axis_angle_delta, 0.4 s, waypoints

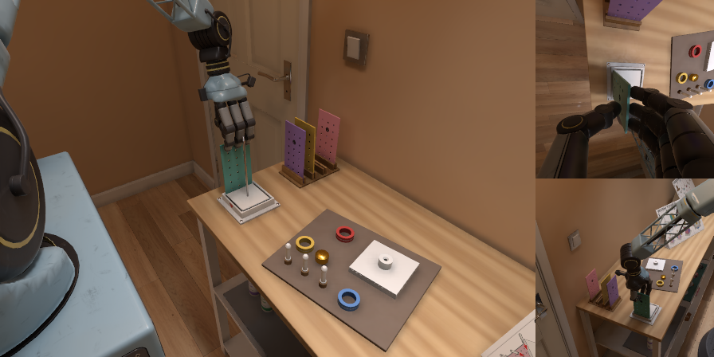R 568 451 1009, -1 -26 -96, -1 -96 26, 10, tips 0 -18 175, 30 16 178, 0 16 178, -30 16 177. Base. Camera 158 -308 1474, 46 68 -57, 81 -58 -3

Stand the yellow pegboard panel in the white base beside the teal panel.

position: 0.0 0.0 2.0; gripper: 1.5; thumb: 0.0 -0.2 0.1; index: 0.0 0.3 0.0; middle: 0.0 0.3 0.0; ring: 0.0 0.2 0.0
